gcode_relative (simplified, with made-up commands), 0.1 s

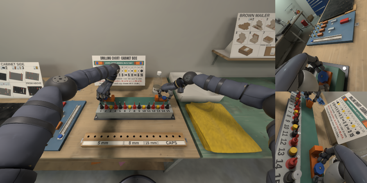R 610 -197 104, 0 0 -100, 55 84 0, 37, tips 15 20 124, 24 73 125, 6 73 125, -10 40 66, -22 39 59. L 611 233 104, 0 0 -100, 68 -73 0, 38, tips 15 -21 124, 24 -73 125, 6 -73 126, -10 -40 66, -21 -39 60. Base. Camera 135 0 582, 75 0 -66, -1 -100 0

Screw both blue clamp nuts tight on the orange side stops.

T1 G91 G1 X0.0 Y0.0 Z0.0 A0.0 B0.0 C0.0 S37.9
T2 G91 G1 X-0.3 Y-0.1 Z-0.1 A0.0 B-0.1 C0.1 S37.5
